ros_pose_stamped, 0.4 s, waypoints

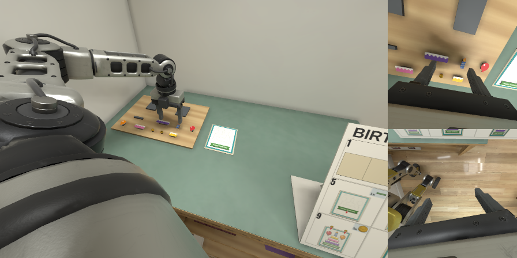R 319 -271 1037, 0 0 -100, 71 -71 0, 100. L 352 500 906, -1 -2 -100, 52 -85 2, 72. Base. Head 49 44. Camera 94 62 1323, 47 55 -69, 75 -66 0
right_pose: {position: {x: 0.3189, y: -0.2706, z: 1.0371}, orientation: {x: -0.924, y: -0.383, z: -0.002, w: 0.001}}
right_gripper: {position: 0.0997}
left_pose: {position: {x: 0.3515, y: 0.5000, z: 0.9059}, orientation: {x: 0.963, y: 0.270, z: -0.006, w: 0.011}}
left_gripper: {position: 0.0718}
base: {forward: 0.0000, left: 0.0000, turn_left: 0.000}
head: {pan: 0.855, tilt: 0.763}

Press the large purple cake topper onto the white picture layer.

left_pose: {position: {x: 0.3387, y: 0.5401, z: 0.8913}, orientation: {x: 0.963, y: 0.271, z: -0.001, w: 0.002}}
base: {forward: -0.0001, left: 0.0000, turn_left: 0.000}
head: {pan: 0.853, tilt: 0.762}
